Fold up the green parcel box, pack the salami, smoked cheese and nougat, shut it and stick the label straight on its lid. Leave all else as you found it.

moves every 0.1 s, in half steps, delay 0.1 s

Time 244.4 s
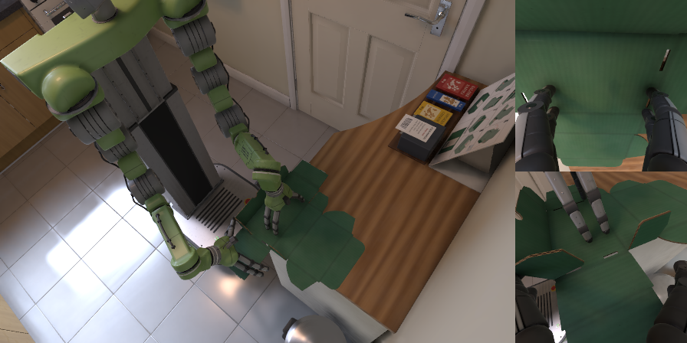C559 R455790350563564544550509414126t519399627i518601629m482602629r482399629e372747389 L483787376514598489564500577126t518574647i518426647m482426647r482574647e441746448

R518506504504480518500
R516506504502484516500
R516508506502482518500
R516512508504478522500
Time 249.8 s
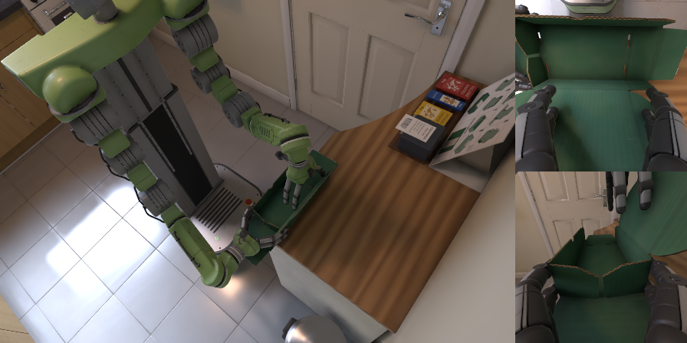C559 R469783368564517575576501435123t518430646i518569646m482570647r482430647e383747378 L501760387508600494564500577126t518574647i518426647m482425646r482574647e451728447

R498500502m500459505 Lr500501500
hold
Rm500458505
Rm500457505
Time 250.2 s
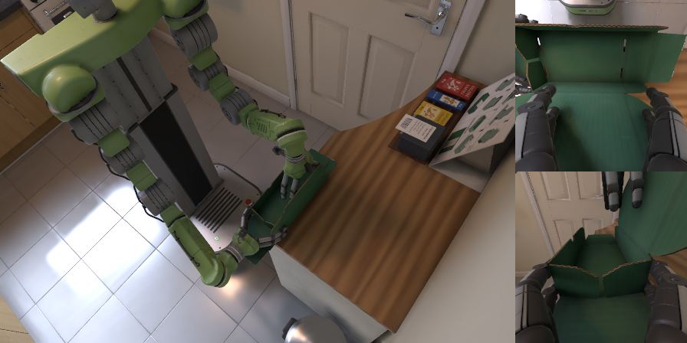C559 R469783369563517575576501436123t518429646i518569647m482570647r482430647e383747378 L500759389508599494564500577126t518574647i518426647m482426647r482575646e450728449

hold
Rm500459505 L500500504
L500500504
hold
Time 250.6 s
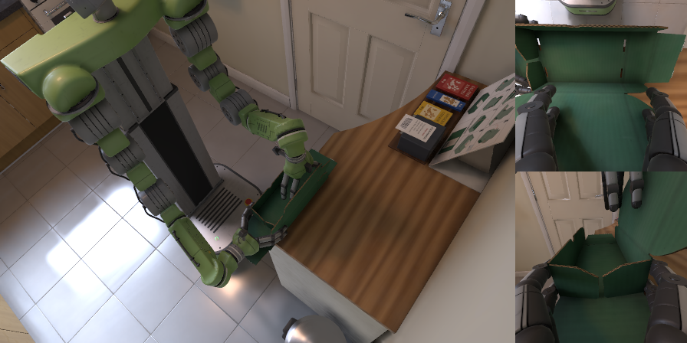C559 R469783369563518575577500436123t518429646i518569647m482570647r482430647e383747378 L500759390508599494564500577126t518574647i518426647m482426647r482575647e450728449

Rm500458505
Lr500499500
Lt500502499i500498499m500498499r500501499
Lt500509495i500491496m500491496r500509496
Lt500519488i500481489m500481489r500519489
Rm500459505 Lt500524483i500476484m500475484r500525484
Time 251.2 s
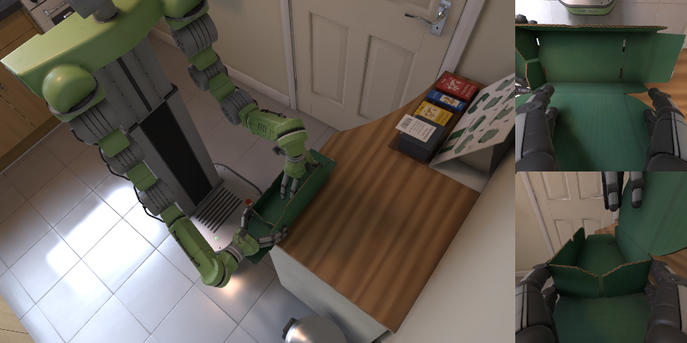C559 R469783369563518575577500436123t518429646i518569647m482570647r482430647e383747378 L500760390508599494564500577126t518579644i518422645m482422645r482578645e450728449

Lt500519485i500479485m500479485r500521485
hold
Rm500458505
hold
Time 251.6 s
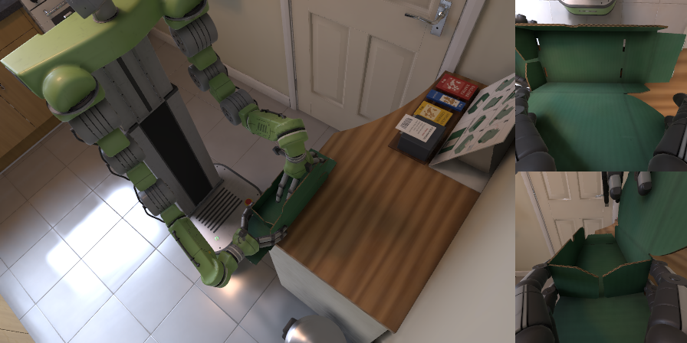C559 R469783369563518576577500436123t518429646i518569647m482570647r482430647e383747378 L500760390508599494564500577126t518601628i518399629m482399629r482601630e450728449

hold
Rt500503502i500490503m500470506r500531506 L503506546490484506500t500494505i500506504m500506504r500494504e489508540
Rt500500501i500495502m500478505r500523505 L506514590480468512500t500490508e479526576
Rt500498500i500499501m500484504r500517505 L508518610478460514500e472536583
Rt500497499i500501500m500488503r500514504 L510520608480456516500t500496503i500505503m500505503r500495503
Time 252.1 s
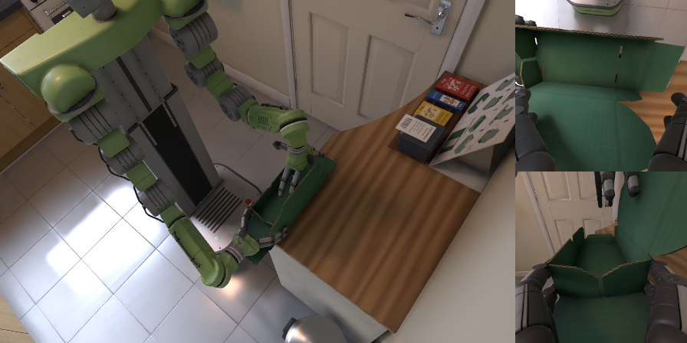C559 R469783369563517576577500436125t518428646i518569647m482570647r482429647e383746378 L500761399505599487555508583126t518596631i518402632m482402632r482598631e448730457

Rt500497499i500502500m500491503r500511504 L518518592482454522500t500498502i500505503m500505503r500495503
Rt500501500i500497501m500496501r500506502 L525520576483452528500t500499501r500495503
Rt500501500i500498501m500496501r500505501 L531520565487450532500t500496502i500503502
Rt500501500m500497501r500505501 L531520555489450532500t500499500i500501500m500501500r500499500
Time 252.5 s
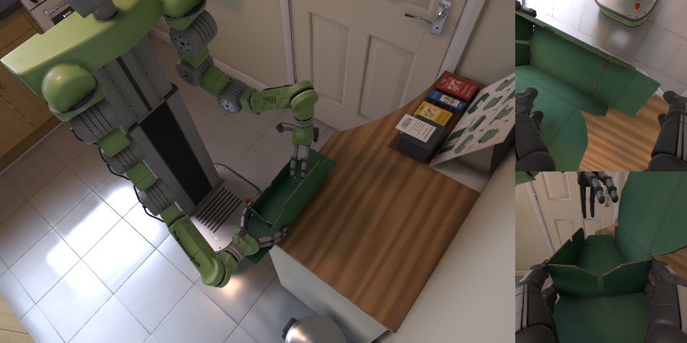C559 R468783369563517576577500436126t518425645i518572646m482572646r482427646e383746378 L504765418497596473522527594126t518591635i518408635m482408635r482593635e445737469

Ri500498501 L529520547491452534500i500501500m500501500r500499500
Rt500499500i500498500m500498501r500505502 L529520541493452534500t500502499
Ri500498500 L527522531495452534500
Rm500498501r500504502 L522526518497454534500
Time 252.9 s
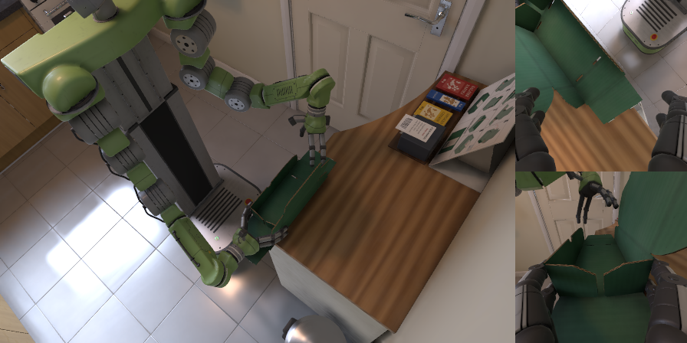C559 R469783369563517576577500436126t518424644i518572646m482573646r482426645e383746378 L510770428485592463480534592126t518590636i518409635m482409635r482591635e451738472

Rt500502501i500499501 L516530504499454536500
Rm500498501 L510532494501454538500
L508536486503456538500
Ri500496502r500504502 L502536478503458536500
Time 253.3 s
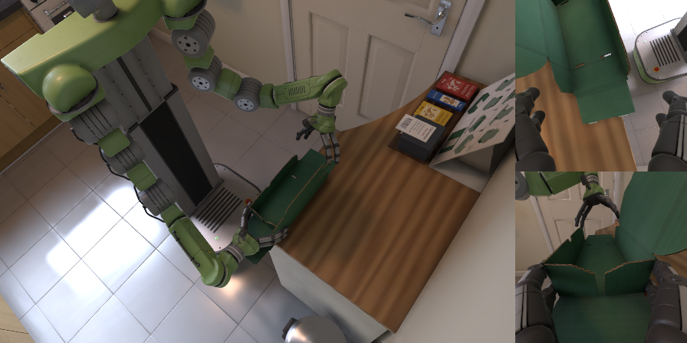C559 R469783369563517576577500436126t518422644i518575645m482574646r482426646e383746378 L514776429474586455442523578126t518591635i518409635m482409635r482591635e457741473

Ri500495502 L485532464504470524500
L467528451504486512500
Rr500504501 L461520451502494504500
L465510457
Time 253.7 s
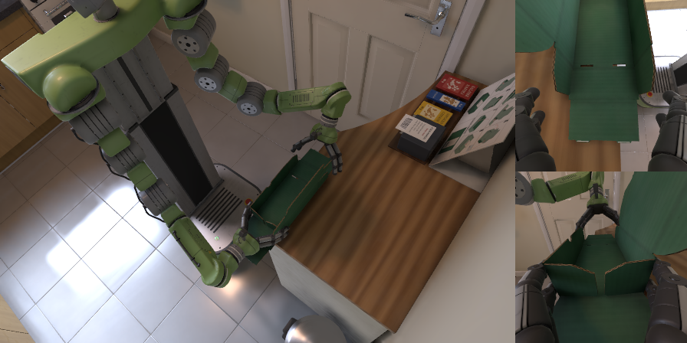C559 R469783369563517576577500436126t518423644i518575645m482574646r482425646e383746378 L512783422468581452423507563126t518591635i518409635m482409635r482591635e458746471

L476502476
hold
L498500502
hold
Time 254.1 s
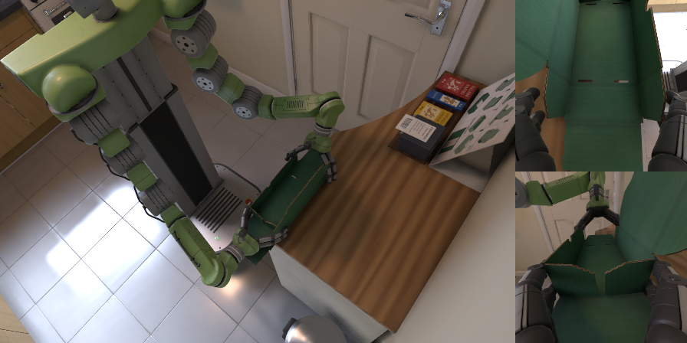C559 R469783369563517576577500436126t518423644i518575645m482574646r482426646e383746378 L507785416468581451422507563126t518591635i518409635m482409635r482591635e455748470

hold
hold
L498498500
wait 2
L500498500
hold
Rm500498500 L498498500
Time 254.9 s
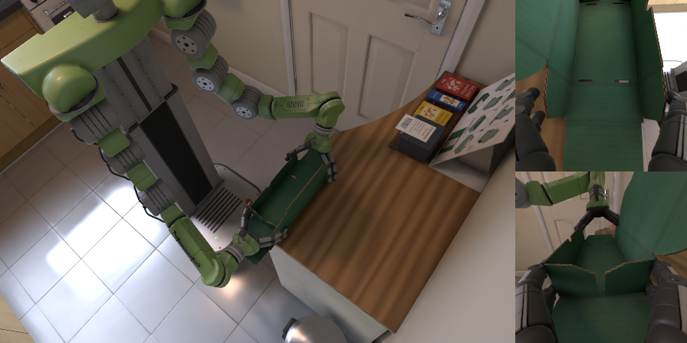C559 R469783369563517576577500436126t518423644i518575645m482574646r482426646e383746378 L507785416468581451422507563126t518591635i518409635m482409635r482591635e455748470

L496496502502500500500t500494505i500505504m500504504r500496504
L496494506t500489508i500510507m500510507r500490507
R496498500 L498494506t500488508i500511508m500511508r500489508
L500494506t500488507i500511507m500513508r500487508
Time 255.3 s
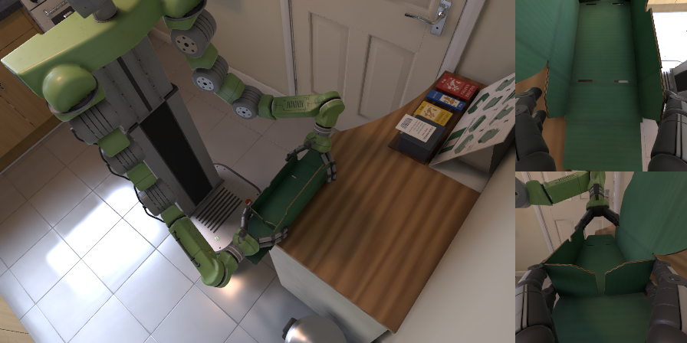C559 R469783369563517576577500436126t518423644i518575645m482573645r482426645e383746378 L507784416468582452422507563126t518586639i518413638m482412638r482588638e455748470

L500494504t500500499i500511506m500512506r500488506
Rm500498501 L500494504t500505497i500512504m500512504r500488504
L500492504i500499500m500512502r500489502
L500492504m500512500r500489500
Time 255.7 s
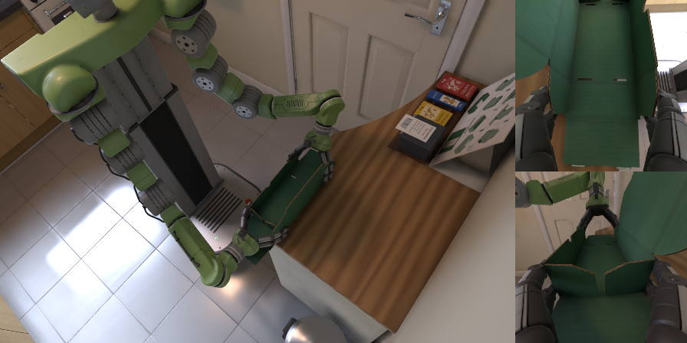C559 R468783369563517576577500436126t518423644i518575646m482573645r482426646e383746378 L507783417468582452422507563126t518581643i518425645m482427646r482573646e455747470

L500494502m500511500r500488500
L500496502t500490505i500513504m500506502r500493502
Lt500477509i500535508m500524504r500476504
Lt500465509i500554505m500542500r500458501
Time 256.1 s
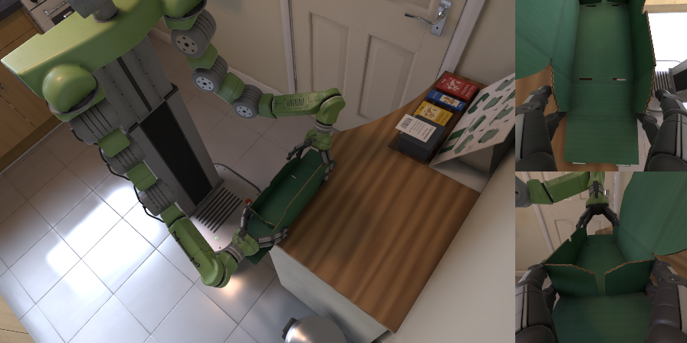C559 R468783369563517576577500436126t518423644i518574646m482574645r482426646e383746378 L507782417468582452422507563126t518582642i518423645m482439647r482562647e455747471

Lt500467506i500552500m500547497r500453497
Ri500498500 Lt500473502i500544493m500537491r500461491
Rt500512505i500488503m500487504r500514504 Lt500466494i500541480m500534482r500465481
Rr500513504 Lt500463487i500532479m500527483r500473483
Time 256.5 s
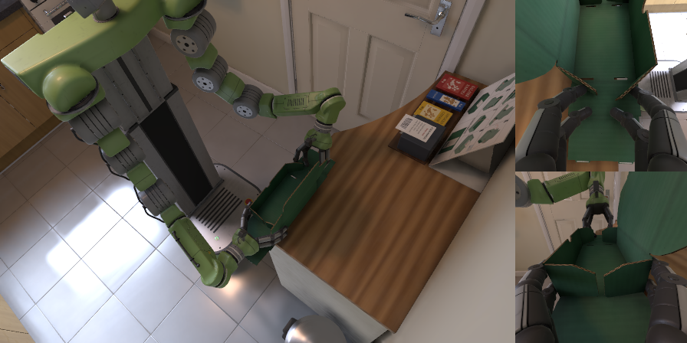C559 R468783369563517576577500436126t518423644i518573646m482574646r482427646e383746378 L507782417468582452422507563053t518546651i518477650m482483646r482517646e455747471

Rt500510504i500487504 Lt500471487i500519487m500516490r500484490
Rt500504502i500489504r500511503 Lt500499500i500477510m500481508r500518508
Rt500504501i500490503 L496498498t500513505i500467514m500477508r500523508
Rt500504501 L496498496r500522507
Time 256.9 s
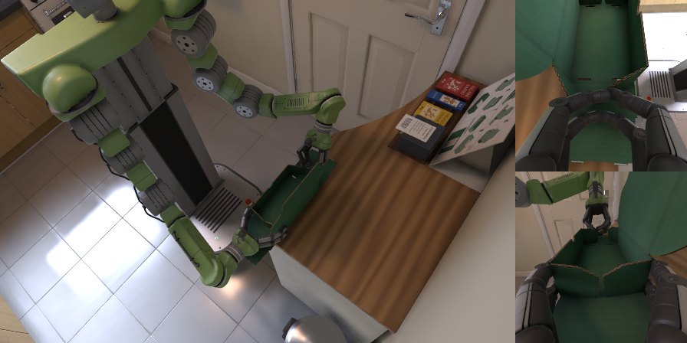C559 R468783369563517575577500436125t518429647i518570647m482572646r482429647e383746378 L507782417468582452422507563000t518516642i518502635m482494640r482506639e455747471

Lt500511503
Lt500505500
R498498500500500500500 Li500497501
Lt501501499i500497501
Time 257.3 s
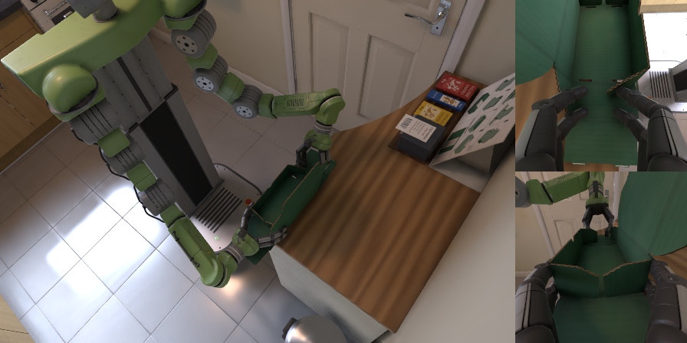C559 R468783369563517575577500436125t518429647i518570647m482572646r482429647e383746378 L507782417468582452422507563041t518530647i518473646m482473646r482528646e455747470

L494498496m500499500
L484500486
L480500480t500499500
L478498476i500501500
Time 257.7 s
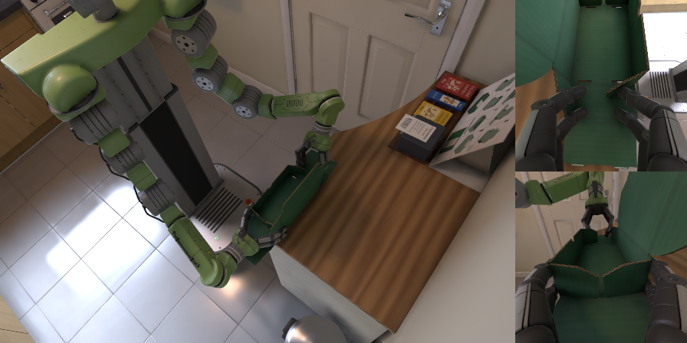C559 R468783368564517575576500435125t518429647i518570647m482572646r482429646e383746378 L506782416468582452422507563045t519531646i518471647m482472646r482528646e454747470

L478498478t500498500
R500500506 L478498478
L480498480498500500500m500497501
L482498482
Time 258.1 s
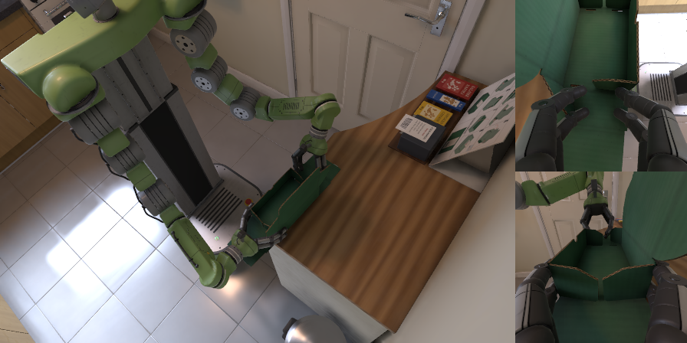C559 R468783368564517575576500435126t518429647i518571646m482572646r482429646e382746378 L503782411469582452422507562039t518526646i518471647m482475646r482528646e452748469

L486500488t501504501m500494501
Rt500503501i500487504m500487504r500512503 Lm500492501
Lt501506502m500490502
Lm500489502
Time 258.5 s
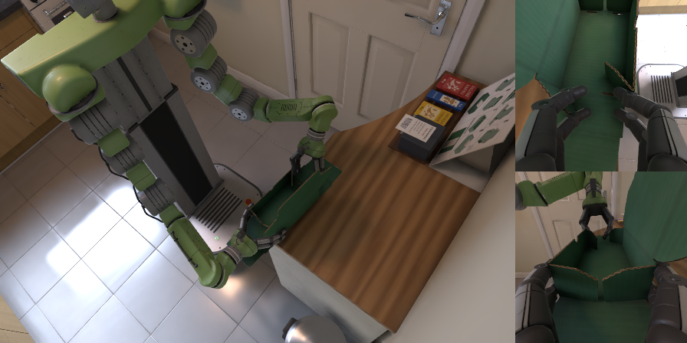C559 R468783367565517574575500434126t518429647i518572646m482572646r482429646e382747378 L501782410469582452422507562037t518525645i518471647m482477646r482528646e451749469

Lt501507502m500488502
Lm500488501
Lt501508501m500487501
Lt500508502m500487501
